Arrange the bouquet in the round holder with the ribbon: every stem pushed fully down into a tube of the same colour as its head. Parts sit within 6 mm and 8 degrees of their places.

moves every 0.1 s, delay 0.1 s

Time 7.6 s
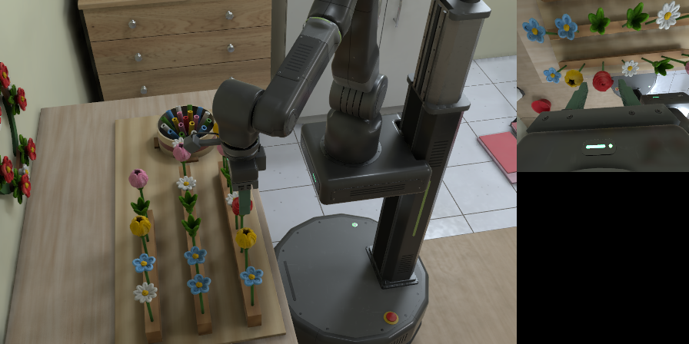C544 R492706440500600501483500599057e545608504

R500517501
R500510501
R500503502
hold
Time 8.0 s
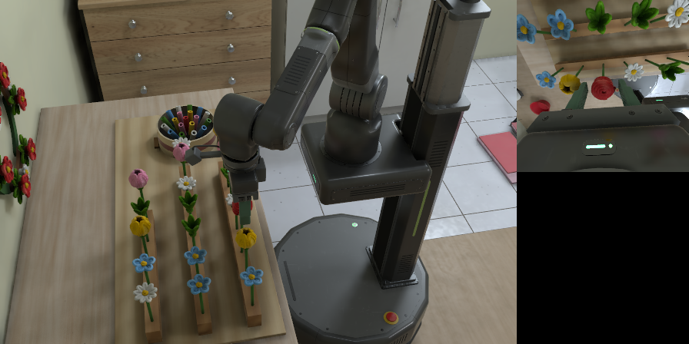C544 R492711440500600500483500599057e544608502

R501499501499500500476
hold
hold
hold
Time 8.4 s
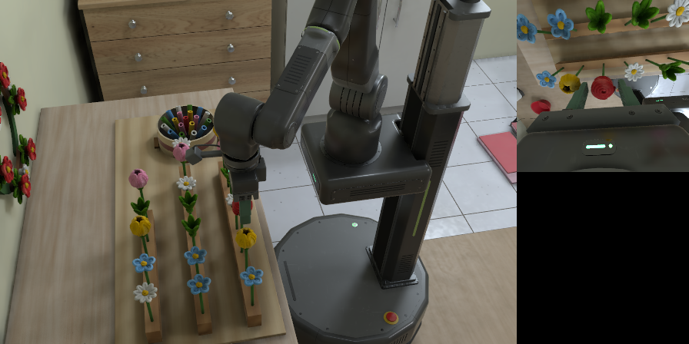C544 R492711440500600500483500599043e544608503

hold
hold
hold
hold
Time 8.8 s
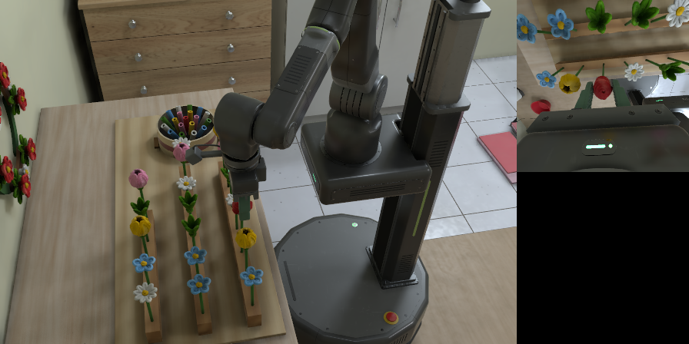C544 R492711440500600500483500599035e544608503

R500500502500500500497
hold
R500498501
R500488501
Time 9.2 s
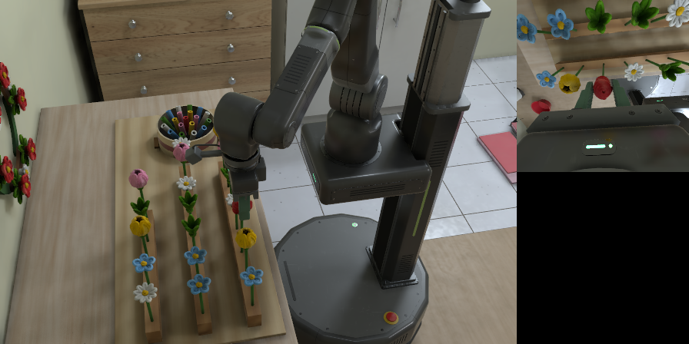C544 R492711440500600500483501599035e544608503

R500477501
R500466502
R499460502
R495453503
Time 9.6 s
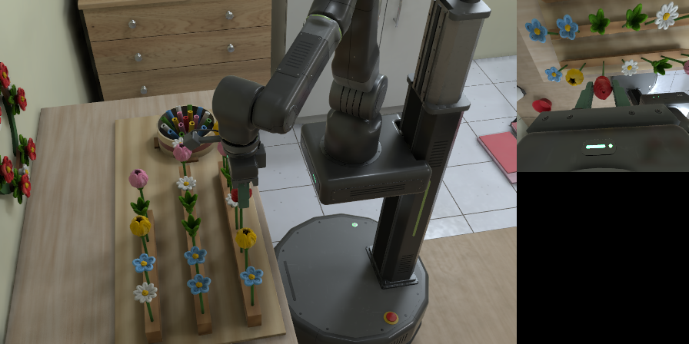C544 R492698440500600500483500599034e546606507

R490449505
R484449512
R480453520
R478462532
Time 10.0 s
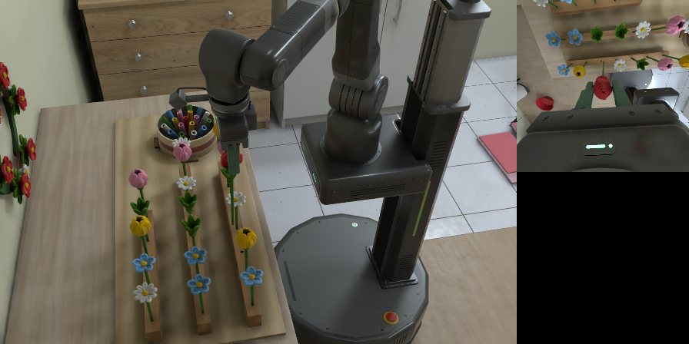C544 R485677444500600500483501599034e547605513

R478472542
R480482549
R482491552
R485498554
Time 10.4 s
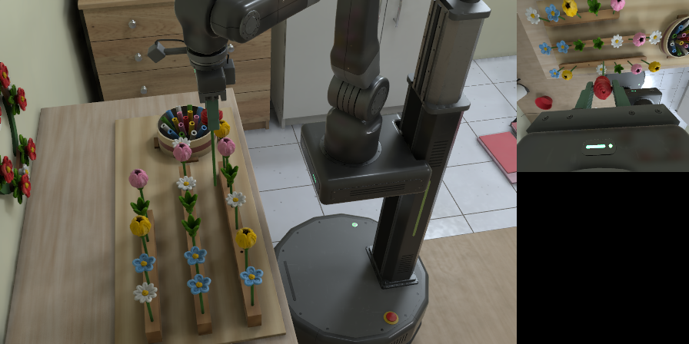C544 R476668464501600499483501598034e548603522

R486502555500500500500
R487505555
R488508555
R488510554501500500500
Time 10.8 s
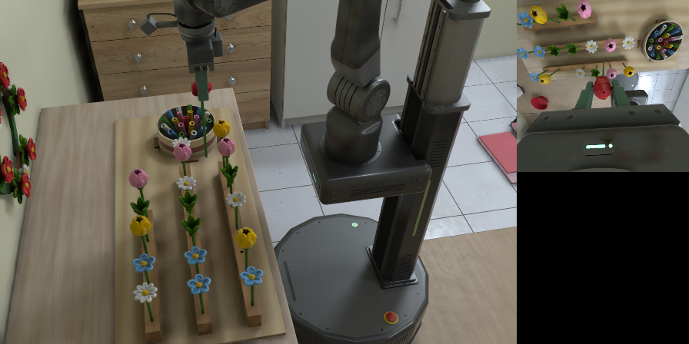C544 R470670487501600499483502598034e552602530

R488511554
R487512553
R487513553500500500500
R486514553
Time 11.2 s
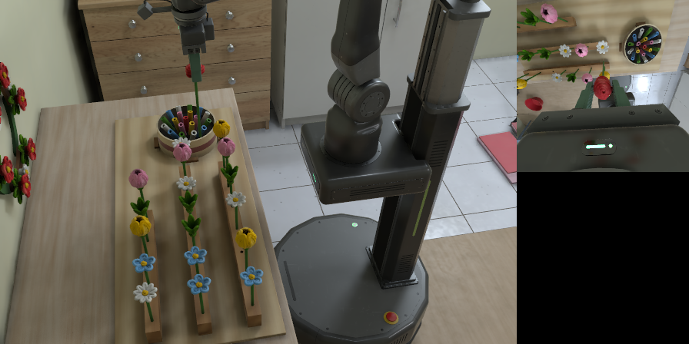C544 R465676510501600499483502598034e552601533

R485515553
R484515552
R483516550501500500500
R482516546
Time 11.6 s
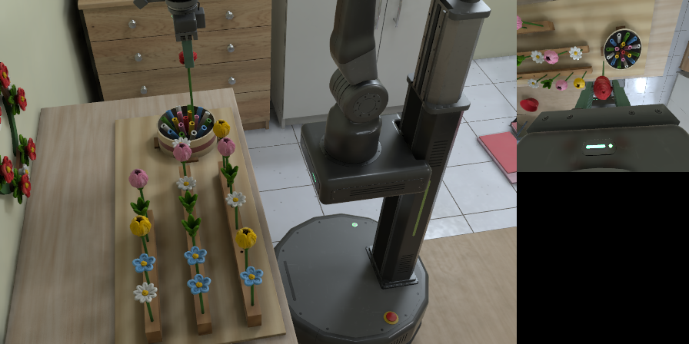C544 R458682532502600498483502598034e547602534

R482516540
R487515529
R492512517500500500500
R496506507
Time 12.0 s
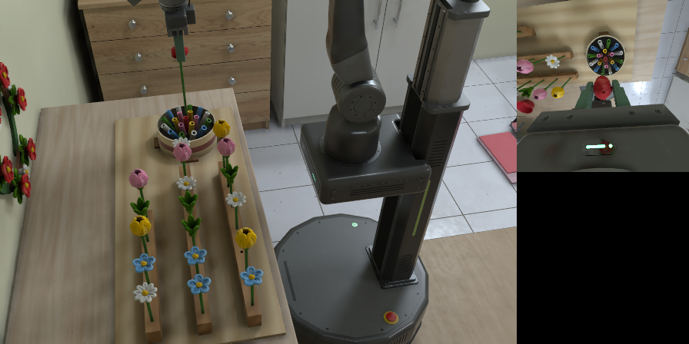C544 R452688545502600498483502598034e539603536

R499502502
R501500500501500500500
hold
hold
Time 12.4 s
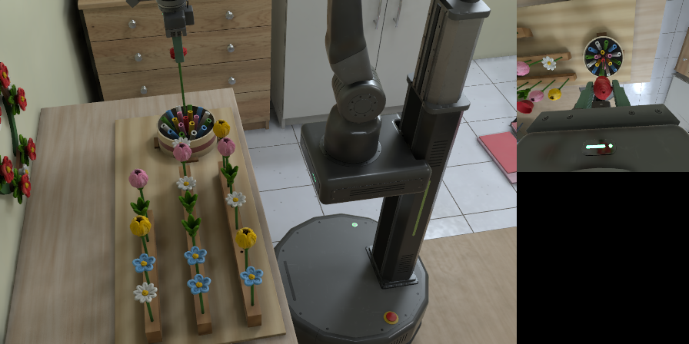C544 R452689546502600499483502598034e538603536

R501502499
R502505499
R502506499
R501507499
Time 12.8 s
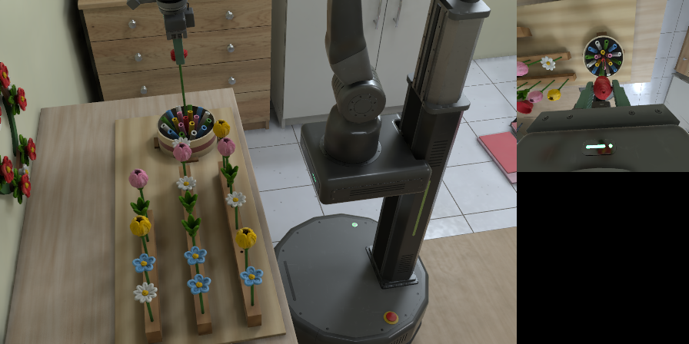C544 R452691546502600499483501598034e538604536

R500509499
R501511500
R501513500
R501516500
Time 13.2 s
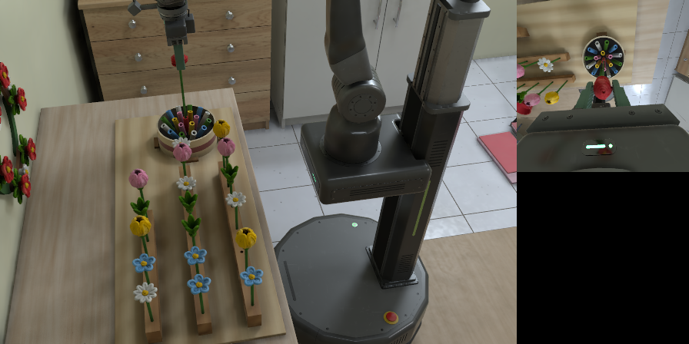C544 R452695546502600499483501598034e537604536

R500518500
R501517500
R501514500
R501510500
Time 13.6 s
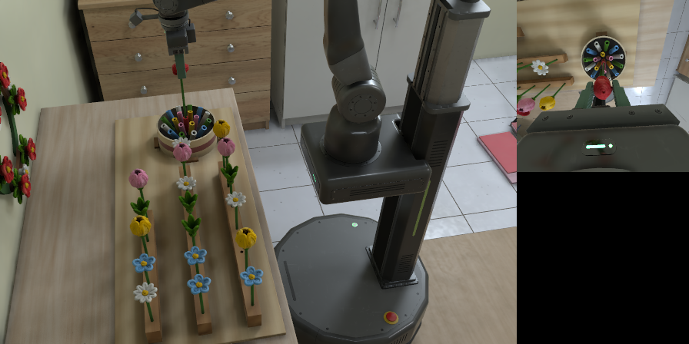C544 R452702546502600499483501598034e534605535

R501506500
hold
hold
R500500500500500500500
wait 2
